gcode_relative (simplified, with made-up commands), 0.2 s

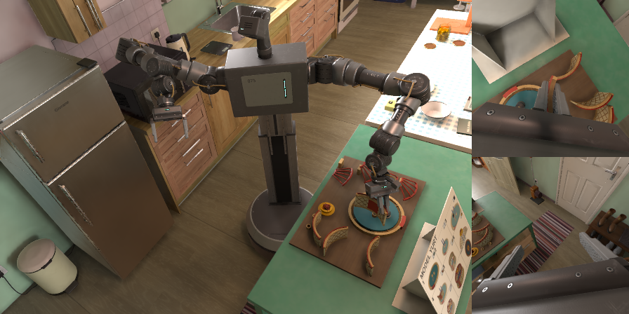R 445 -385 537, 76 14 -64, 35 -91 21, 110. L 585 428 220, 48 12 -87, 26 -97 1, 10. Base. Camera 1461 110 1437, -69 -17 -70, -9 98 -15

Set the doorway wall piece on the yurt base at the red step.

T2 G91 G1 X-3.8 Y7.8 Z5.0 A0.2 B0.0 C-8.0 S0.0
